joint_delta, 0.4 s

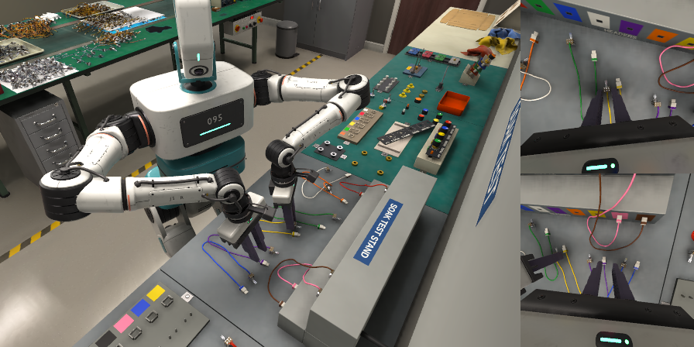R joints 108 35 -105 109 101 -66 55, 446 -68 81, 10 25 -96, 29 -93 -21, 24. L joints 104 27 -108 120 88 -81 131, 384 107 24, 14 12 -98, 64 -77 0, 21. Torso joints 270. Base. Camera 882 -408 820, -60 47 -65, 60 80 2

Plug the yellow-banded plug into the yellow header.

L490499492497486507501500
